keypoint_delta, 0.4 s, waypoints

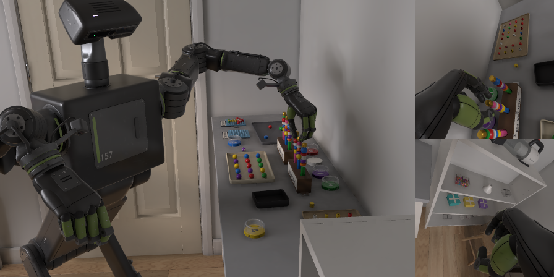R -219 420 675, 1 100 0, 82 -1 -57, 13, tips 17 27 106, 18 67 107, 7 44 74, -10 40 66, -21 39 60. L 274 497 1393, 0 100 1, -62 -1 78, 19, tips 15 -30 124, 23 -64 126, 6 -64 125, -10 -41 66, -22 -39 59. Base. Camera 660, -1 34 94, 100 4 0

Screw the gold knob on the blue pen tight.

R500500500497501502504501496t500499500i500500500m500500500r500501500l500500500 L500498498484501484517501517t500500500i500500500m500500500r500500500l501500499 B500500500
